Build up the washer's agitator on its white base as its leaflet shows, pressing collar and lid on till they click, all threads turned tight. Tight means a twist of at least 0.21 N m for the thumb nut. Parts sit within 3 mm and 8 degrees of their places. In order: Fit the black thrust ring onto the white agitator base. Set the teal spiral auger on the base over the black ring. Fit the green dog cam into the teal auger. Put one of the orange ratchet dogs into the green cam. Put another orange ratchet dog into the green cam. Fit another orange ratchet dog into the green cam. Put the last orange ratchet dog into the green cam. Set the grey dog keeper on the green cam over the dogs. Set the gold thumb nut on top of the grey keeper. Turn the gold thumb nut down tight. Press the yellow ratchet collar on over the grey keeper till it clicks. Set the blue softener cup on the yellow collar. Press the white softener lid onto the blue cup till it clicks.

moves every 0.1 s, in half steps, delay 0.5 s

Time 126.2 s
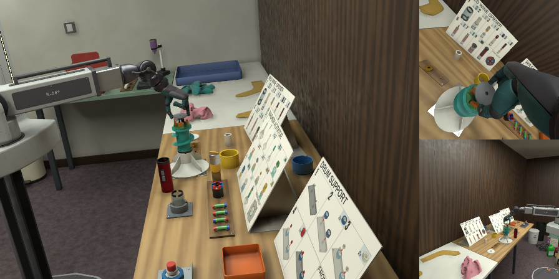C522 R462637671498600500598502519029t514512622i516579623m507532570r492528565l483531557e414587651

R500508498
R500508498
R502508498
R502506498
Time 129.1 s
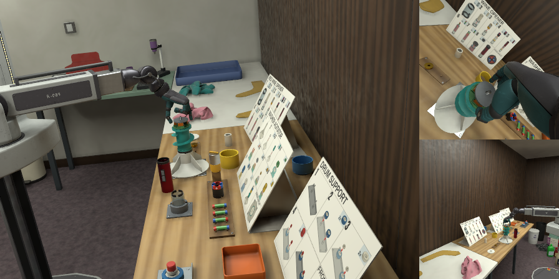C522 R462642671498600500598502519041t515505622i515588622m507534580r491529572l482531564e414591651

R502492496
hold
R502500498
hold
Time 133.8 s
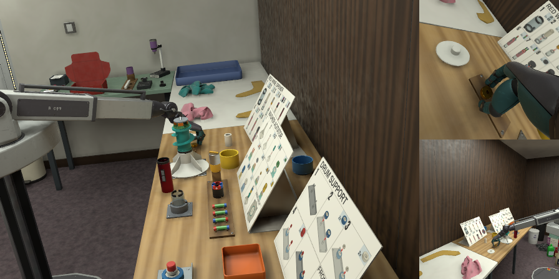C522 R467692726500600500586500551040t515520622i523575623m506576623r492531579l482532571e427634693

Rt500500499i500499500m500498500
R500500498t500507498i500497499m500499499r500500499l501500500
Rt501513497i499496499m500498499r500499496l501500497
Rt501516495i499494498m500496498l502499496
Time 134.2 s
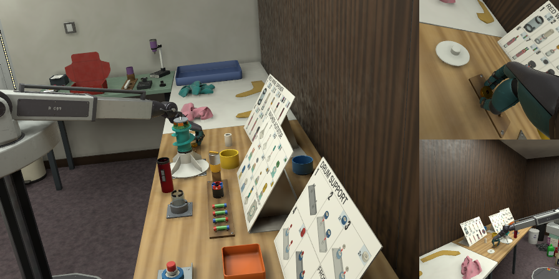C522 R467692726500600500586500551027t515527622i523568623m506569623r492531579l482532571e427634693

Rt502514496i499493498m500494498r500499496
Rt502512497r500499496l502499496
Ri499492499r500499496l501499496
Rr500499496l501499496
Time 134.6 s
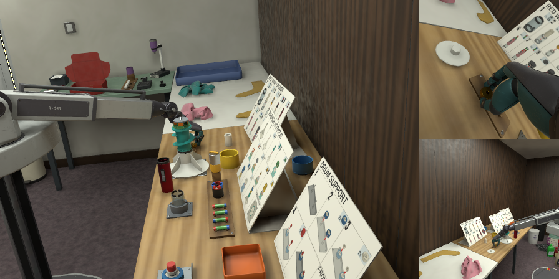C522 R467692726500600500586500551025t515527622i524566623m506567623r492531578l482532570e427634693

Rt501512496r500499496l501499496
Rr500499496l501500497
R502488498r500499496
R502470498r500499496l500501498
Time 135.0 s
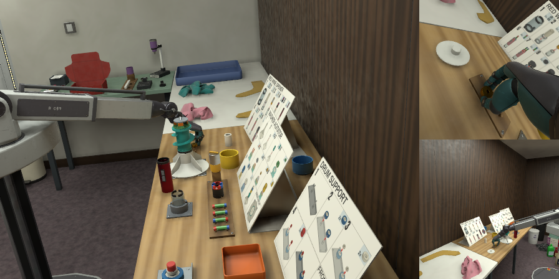C522 R467693726500600500586500551023t515529622i524567623m506567623r492530574l483531566e427635693

R504450488500498500500
R510436470500490500500r500500496l500501499
R517422450500484500500
R521412438500480500500
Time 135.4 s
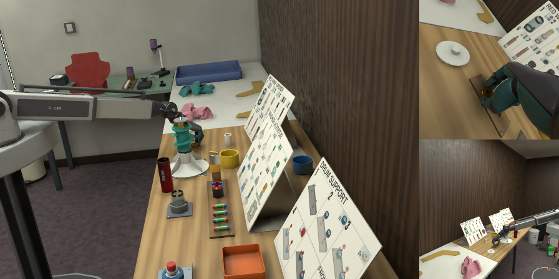C522 R467693726500600500586500551023t515529622i524566623m506567623r492529570l484530560e427635693

R519406428500476500500
R517406424500476500500
R509406422500476502500
R501408418500476502500
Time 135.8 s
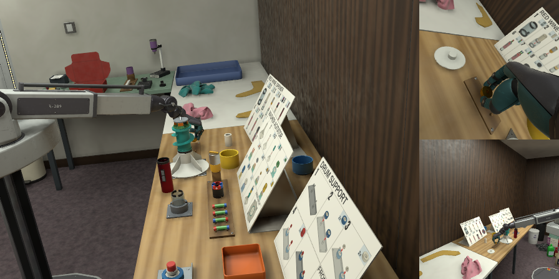C522 R468683723500600500584500554023t515529622i524566623m506567623r492528566l483531558e428626690

R493412414500478500500
R485418414500480500500
R481424418498482502500
R481430422498482502500
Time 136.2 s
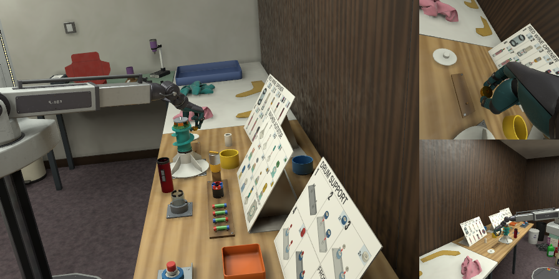C522 R472664709500600500575500567023t515529622i524566623m506567623r492528565l483531557e432610675

R479438426500482502500
R479444426500484502500
R483468440500488502500
R492502464498492502500
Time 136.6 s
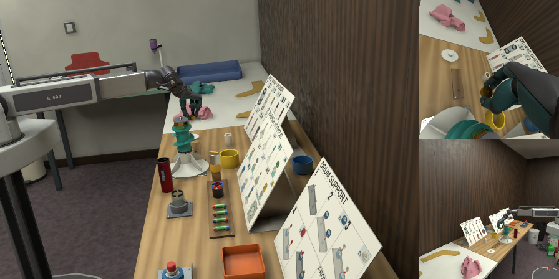C522 R470645692501600501563499578023t515529622i524566623m506567623r492528565l483531557e433594657

R498522486
hold
hold
hold
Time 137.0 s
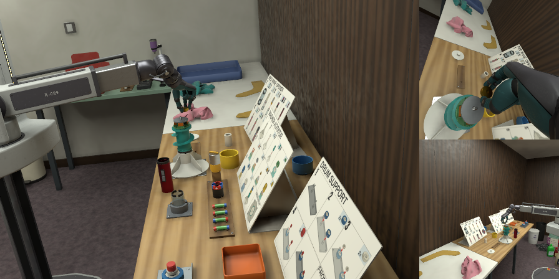C522 R466632677500600500552499585023t515529622i524566623m506567623r492528565l483531557e431583642

hold
R498500496502500500500
R494502494
R492504492504500500500
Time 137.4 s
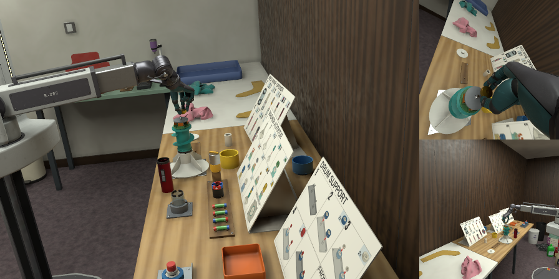C522 R464633672500600500549501587023t515529622i524566623m506567623r492528565l483531557e431584639

R492504492
R490504492504500500500
R492504494
R496504496
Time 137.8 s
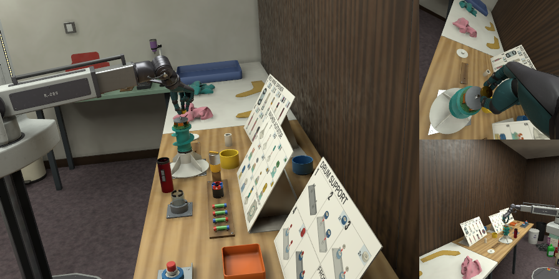C522 R464633672500600500549500587023t515529622i524566623m506567623r492528565l483531557e430584638

R500504498
R500506498
R500508498
R500510498
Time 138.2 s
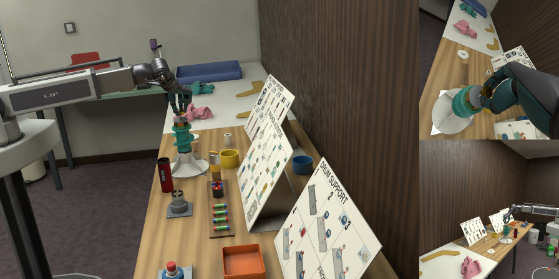C522 R462634671500600503549498587023t515529622i524566623m506567623r492528565l483531557e428585637

R502510498t502511497i499492498r499501498l500500499
R502510498
R502508498
R500506498
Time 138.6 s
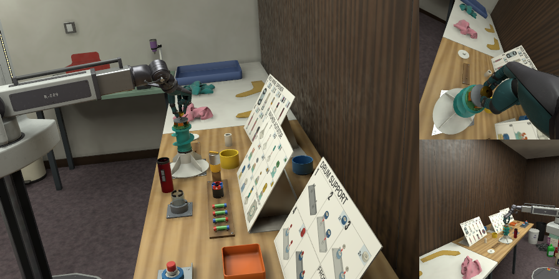C522 R461636671500600503549498587023t515529622i524566623m506567623r492528565l483531557e428586636

R502498498
R502498498
hold
hold
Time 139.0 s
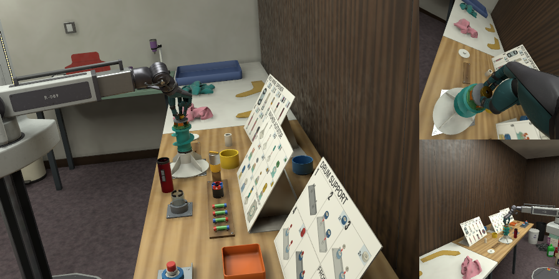C522 R461638671500600503549498587023t516528622i524566623m506566622r492529564l483531556e428588636

hold
hold
R500500498502538502500
R500500498502578504500t502521493i498489498m500492497l501500502
R500500498500594502500t503531486i497483495m499487494
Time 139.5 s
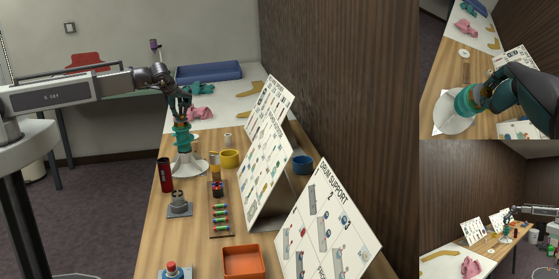C522 R461638671500600503549498587023t516528622i524566623m506566622r492529564l483531556e428588636

R500500498500596502500t504532486i497482495m499485494
R500500498500596502500i497481495m499485494l501500501
R502500498498590502500t504525490i498486496m500488495
R502498498498558500500t501508498i499495499m500496499r500500499l501500500
Rt500499500i500501500m500501500r500500499l499500500
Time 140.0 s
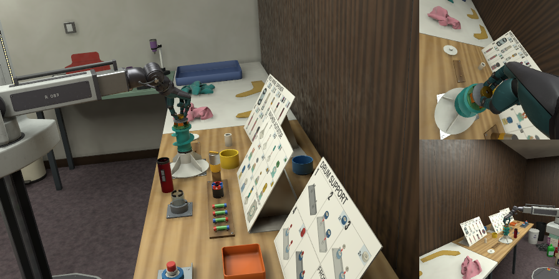C522 R461638671499600503576499565022t515529622i524565623m506566622r492529564l483531557e422588639

R502500496500504500500r500500499l499500500
Ri500501500m500501500r499500500l500500501
Rt500500499i500501500m500501500r500500501l501500500
Rt500498500i500503500m500503500r500500501
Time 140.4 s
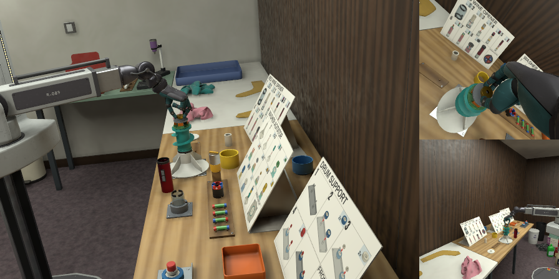C522 R461638671499600503600501505021t515529622i524565623m506566622r492529565l483531557e413588651

Rt500493499i499508499m500507500r500500503l500500502
Rt500490499i499510499m500510500l500500508
Rt500492500i500508500r500502509l500500506
Rl500501509
Rr500501506l500501505
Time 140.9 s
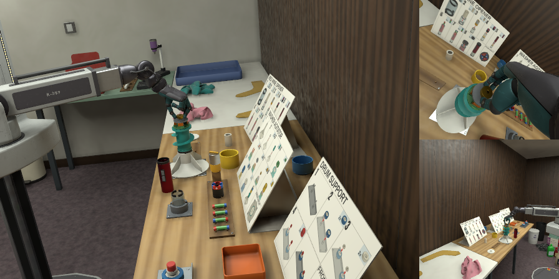C522 R461638671500600504600500501026t515527622i524567623m506568622r492529565l482531557e412588653

R498498498m501500500r499501504l500502506
R488498500496500500500l500501502
R478498498494500500500r500501502l500501502
R484498488494496498500l500500502
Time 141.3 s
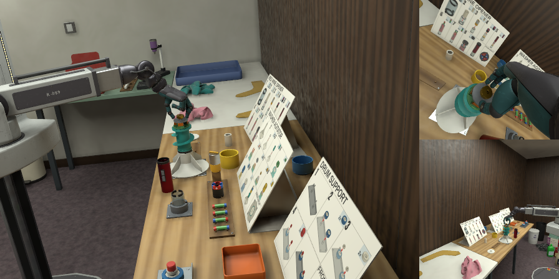C522 R461638671500600503600500501044t515518621i524577623m506577622r492529570l482531562e412588653

R494500476498492500500
R496500470500492500500i499498500
R490500468500492500500i498496500
R484500474500490500500i498494500
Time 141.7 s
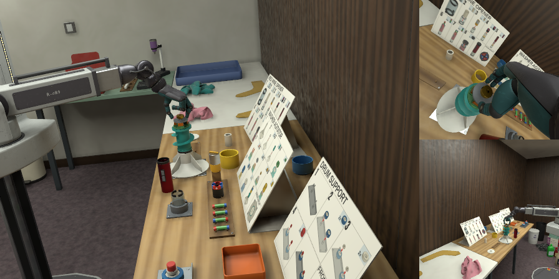C522 R460638671500600502600500501047t515517622i524578623m506578622r491531577l482532568e411588654

R478500482500490500500i498491500
R476500490500492500500i499489500
R474500500500490502500i500488500
R476500510500490502500i501489499
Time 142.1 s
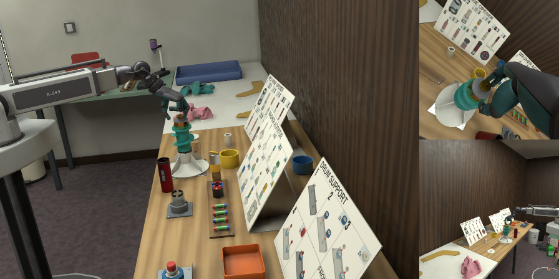C522 R458638668500600500600500505049t515516622i525583623m507578622r492532578l482532570e408588651

R482500516502490500500
R488500520502488500500
R494500520500490502500i502504501
R496500520500490502500i501506501
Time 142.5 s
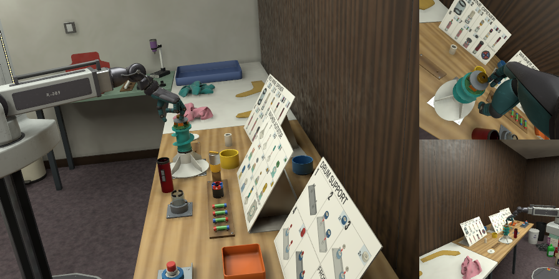C522 R454638664501600500599499511049t515516622i521583623m507578622r492532578l482532570e404588646

R498500522500490500500m500502501
R502500524500490500500
R508500522502490500500m501506502
R516502516502490500500m501508502
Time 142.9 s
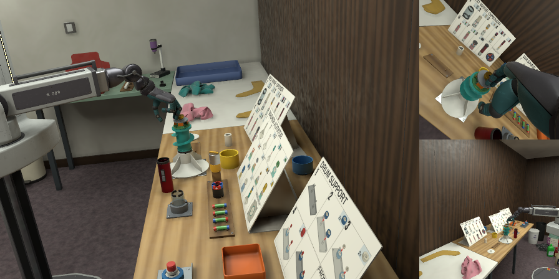C522 R450638667500600500598500519044t515516622i522572622m507578622r492532578l482532570e401588647

R522502510500490500500m501509502
R528502504500490500500m500510502
R530500496500492500500m500511501
R528500486502492500500m499509501
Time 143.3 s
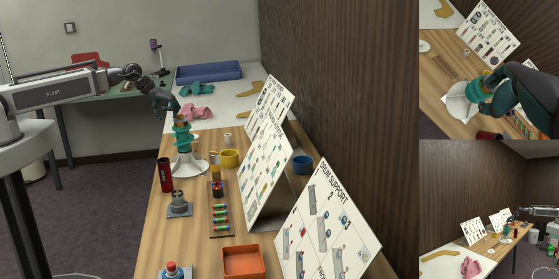C522 R449638672500600499597500525044t515517622i523578623m506573622r492532578l482532570e401588650

R526500478502490500500
R520500474500490500500m499499500
R514498472500492500500m500495499
R512498472500492500500m500494499
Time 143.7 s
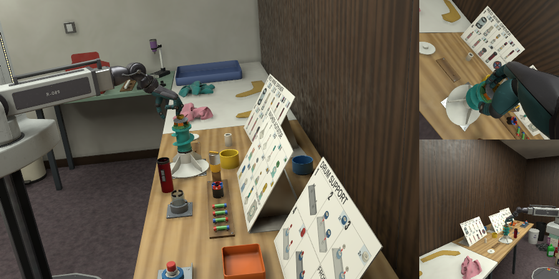C522 R452638675500600500595500532045t515517622i523578623m507576623r492532578l482532570e405588651

R512500470500492500500
R510500468500492500500
R504500468500492500500i499496500
R494500470500490502500i499494500
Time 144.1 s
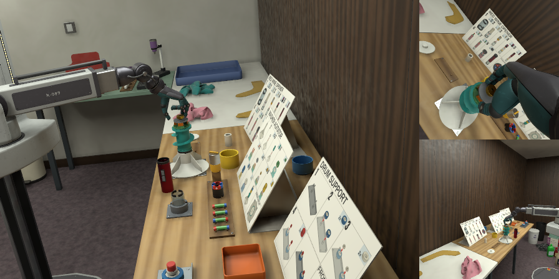C522 R457638672500600500592500539050t515517622i523578623m506584624r492532578l482532570e411588647

R486500474500490502500i499493500
R480500480500490500500i500491500
R476500488500490500500i500490500
R474500498500490500500i501489500
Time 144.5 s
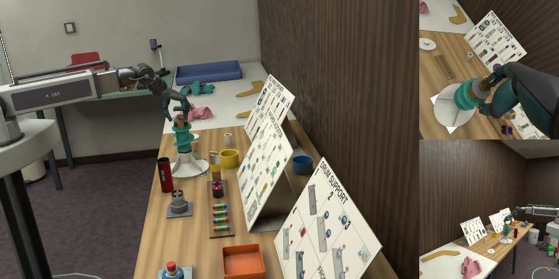C522 R460638667501600500590500544049t515516622i524582623m506579623r492532578l482532570e413588641

R476500508500490500500
R484500508
Ri501503500
Ri501505500
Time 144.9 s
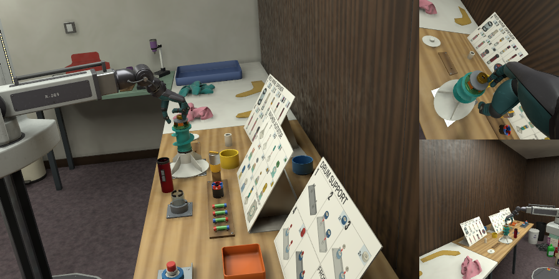C522 R458638662500600500586500550050t515516622i522583623m506578623r492532578l482532570e412588636

hold
R500500498i500505500
R496500506500496502500i500505500
R490500514500492502500i500506500
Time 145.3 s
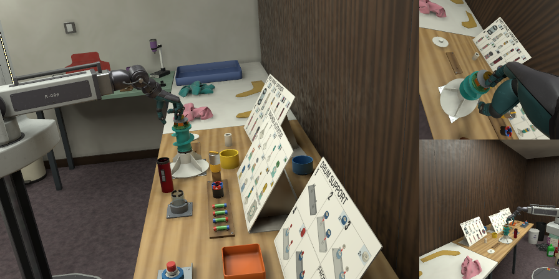C522 R453638662501600500583500555044t515516622i523573623m506578623r492532578l482532570e408588635

R488500518500492500500
R488500520502490500500i501506500
R492500522502490500500
R498500522500490500500i500499500m501506501
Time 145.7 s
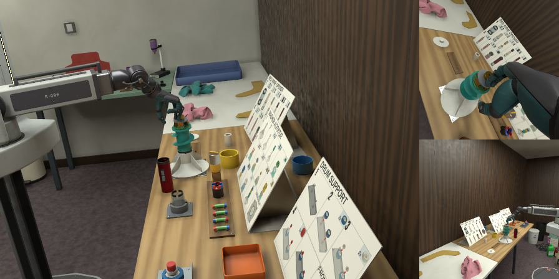C522 R453638662500600500583500555045t515517622i524575623m506578623r492532578l482532570e408588635

R506502522500490500500m501508501
R514502520500490502500i500497500m501510502
R522502514500490502500m501511502
R528500508500490500500m500513503
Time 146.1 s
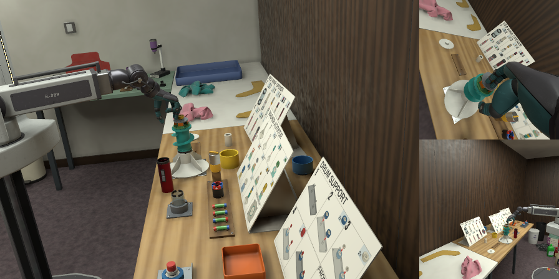C522 R450638666500600500580500560045t515517622i524580623m505573622r492532578l482532570e407588637

R530500498502490500500m500511502
R530500490502492500500m499507501
R526500482500492500500m499499500
R524500480500492500500m499495499
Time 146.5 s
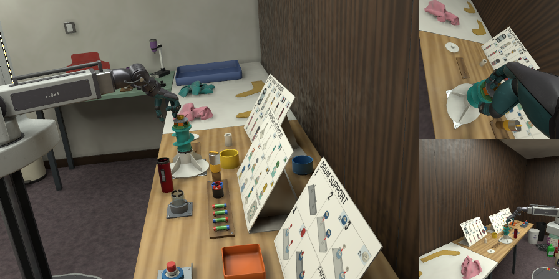C522 R450638671500600500576500565044t515517622i524579623m507571621r492532578l482532570e409588640

R524500478500490500500m500494499
R522500478500490500500m500496499
R518500474500492500500m500498500
R514500470500492500500
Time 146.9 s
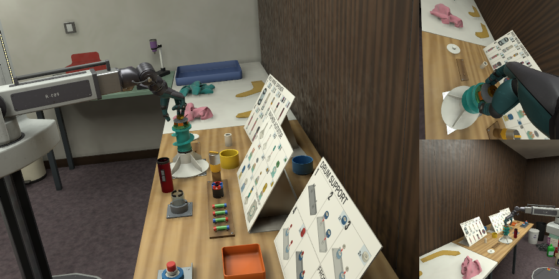C522 R456638671500600500571500571050t515517622i524578623m507585624r492532578l482532570e416588640

R506500468500492500500i498495500
R496500470500490500500i498493501
R488500474500490500500i499491501
R482500480500490500500i500490500
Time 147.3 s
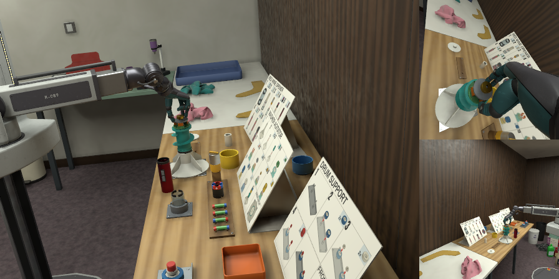C522 R461638668500600500566500576049t515516622i525581623m507579623r492532578l482532570e422588636

R476500488500490502500i501490500
R472500496500490502500i501493499
R474502504500490500500
R478500508500490500500i501503500
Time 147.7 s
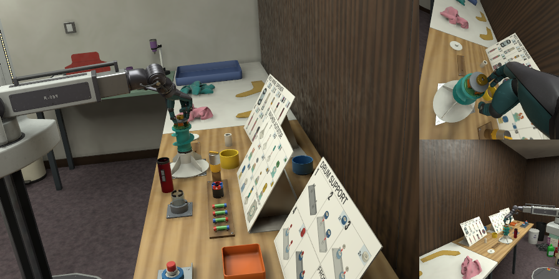C522 R462638662500600500561500579050t515517622i523584623m506579623r492532578l482532570e424588631

R480500510500490500500i501505500
R480500512500490502500i501505500
R482500516500490502500
R488500520500490500500m501505501
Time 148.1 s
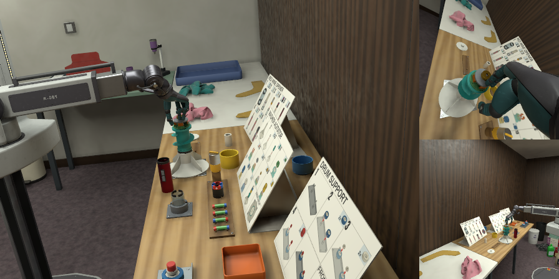C522 R458638659500600501555500583045t515517622i522573623m506579623r492532578l482532570e422588628

R494500524500490500500m501507501
R504502524500490500500m501510501
R514502522500490500500m501511501
R522502518500492502500m500513502
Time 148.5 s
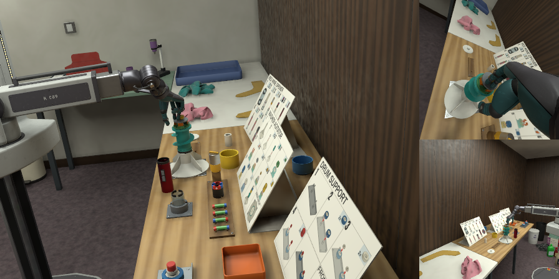C522 R454638661500600500550500587044t515517622i523577623m505574622r492532578l482532570e419588629

R530500510500492502500m500511502
R532500502500490500500m499507501
R530500494502490500500m499502500
R526500494502492500500m499497500
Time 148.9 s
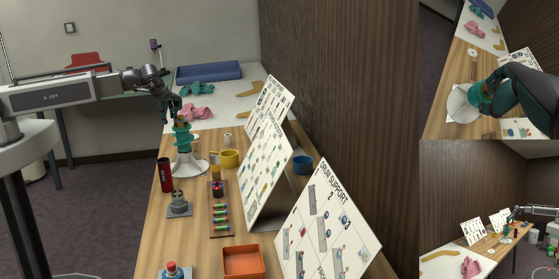C522 R452638666500600500543500590043t515517622i524578623m507571621r492532578l482532570e419588632

R522500504m499494499
R516500518m500494499
R508500516
Rm500498500
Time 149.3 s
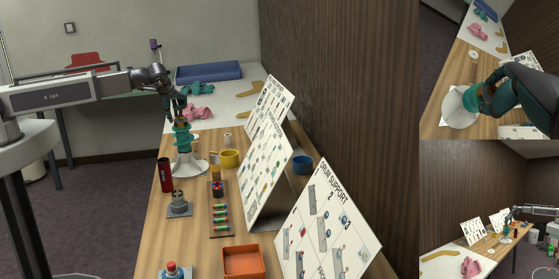C522 R457639669500600500537501593050t515517622i524578623m507585624r492532578l482532570e426588635

hold
Ri500499500
Rt500503500i500495500m500496500
Rt500504500m500495500
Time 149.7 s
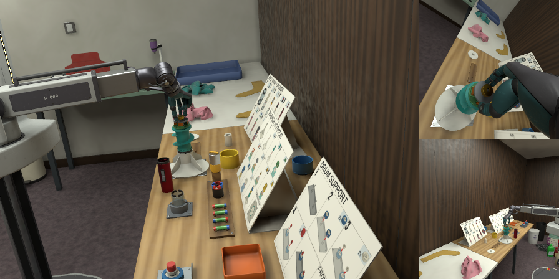C522 R461639671500600500533500594048t515516622i524578623m506580623r492532578l482532570e432588636

Ri500496500
Rt500504500i500496500m500495500
Rt500504500m500496500
Rt500504500i500497500m500495500
Rt500505500i500497500m500495500
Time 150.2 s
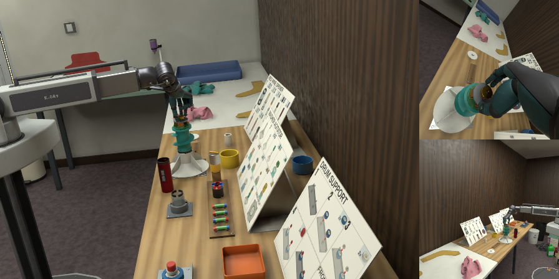C522 R461639671500600500534500594045t515517622i524576623m506577623r492532578l482532570e432588637

Rt500505500i500497500m500496500
Rt500505500i500497500m500495500
Rt500500499i500497500m500495500
Ri500497500m500501500
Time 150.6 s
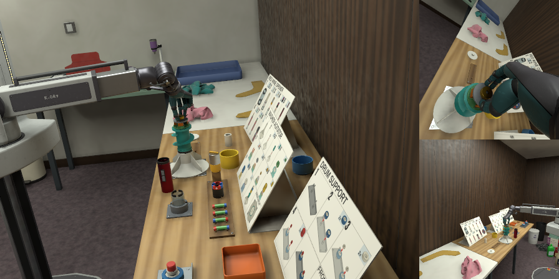C522 R461639671500600500534500594034t515522622i524571623m506571623r492532578l482532570e432588637

Ri500496500
Rt501507499i500499500m500495499
Rt502519495i499493498m500489496r500499496l501500497
Rt502520494i499492497m500489496l502499496
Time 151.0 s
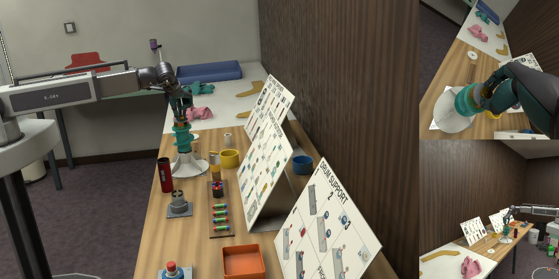C522 R461639671500600500534500594025t515526622i524567623m506566623r492532578l482532570e432588637

Rt502521493i498490497m499488495r500499496
Rt502522492i498489497m499487495r500499496l502500496
Ri498490498r500499496l501499496
Rr500499496l501499496
Rr500499496l501499496
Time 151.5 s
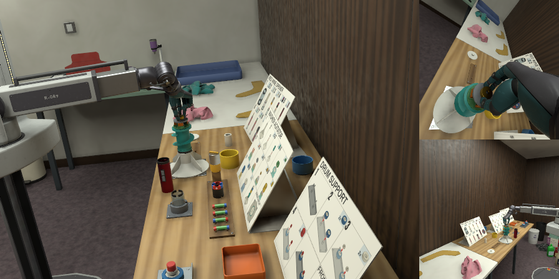C522 R461639671500600500534500594023t515527622i524565623m506565623r492532578l482532570e432588637

R502500498500502500500r500499496l501500497
R502500498500518500500r500499496l500500497
R502500498500536500500r500499496
R500498498500546500500
